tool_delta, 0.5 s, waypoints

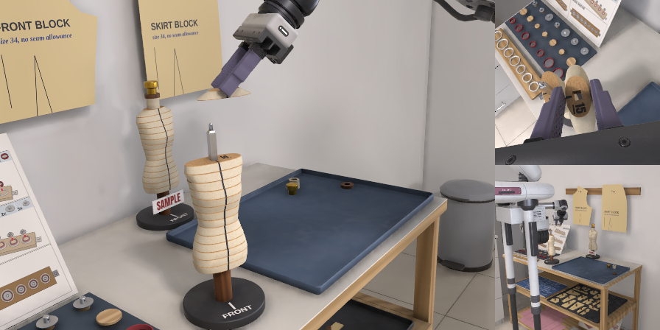R -41 114 771, -66 71 -24, -34 0 94, 30. Base. Camera 1213, -2 30 95, 100 5 0

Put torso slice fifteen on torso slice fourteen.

R514443540513500488497 B500500500
